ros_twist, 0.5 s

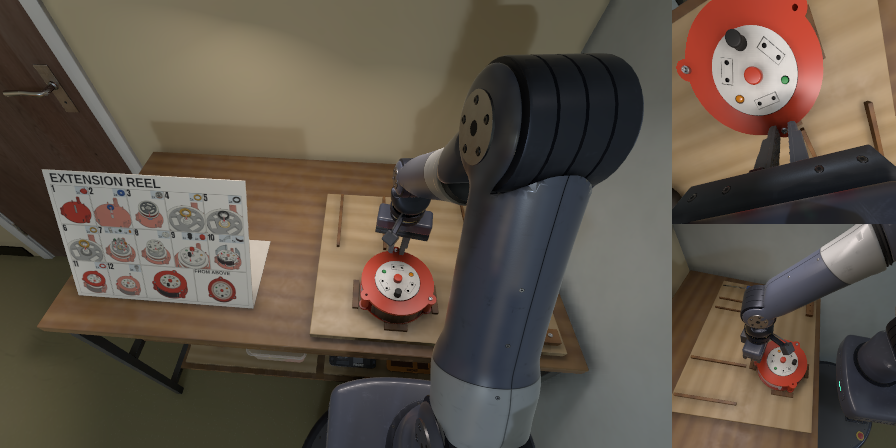R 455 48 883, 0 0 -100, 15 99 0, 14. Base. Camera 17 159 1511, 62 5 -78, 7 -100 0

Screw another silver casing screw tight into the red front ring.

twist: {linear: {x: 0.000, y: 0.001, z: 0.001}, angular: {x: 0.00, y: -0.01, z: 0.02}}
gripper: {position: 0.000}
cmd_vel: {linear: {x: 0.000, y: 0.000}, angular: {z: 0.000}}
